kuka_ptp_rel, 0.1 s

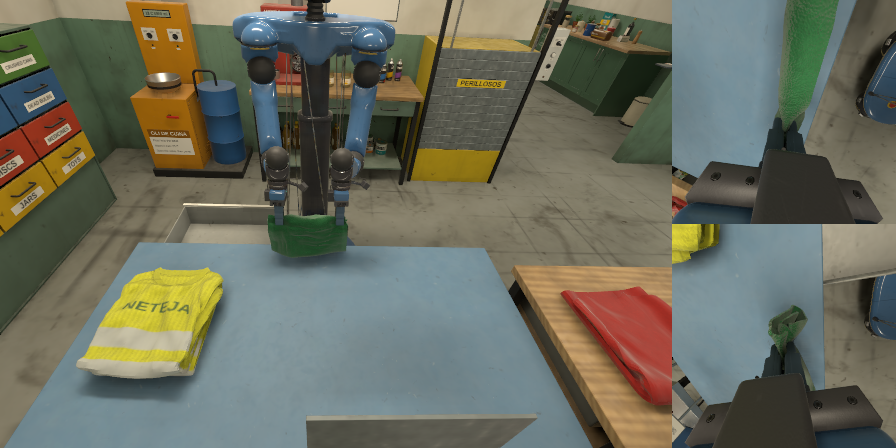R joints -12 27 101 -4 -112 100, 602 -116 970, 27 0 -96, -96 0 -27, 9. L joints -15 27 100 -4 -112 -78, 597 98 968, 27 0 -96, -96 0 -27, 7. Torso joints 666. Base. Camera 1465 18 1690, -76 6 -65, 4 100 5

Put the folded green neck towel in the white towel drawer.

R: GRIP(4.7)
L: GRIP(4.4)
SET_base({forward -5.6, left -24.1, turn_left 0.02})
